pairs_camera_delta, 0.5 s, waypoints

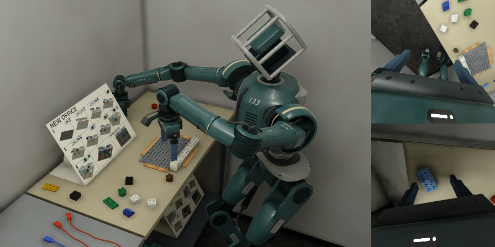R -324 -25 2068, 0 84 54, 12 -53 84, 80. L -59 85 1398, -1 85 52, -32 -50 81, 110. Base. Camera 1103, 1 -85 -52

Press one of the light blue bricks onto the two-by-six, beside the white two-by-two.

R: position x=-1 y=+14 z=+10 rotation rx=+0.0 ry=+0.0 rz=+0.0 | L: position x=+0 y=+0 z=+0 | base forward=+0 left=+0 turn_left=+0.0
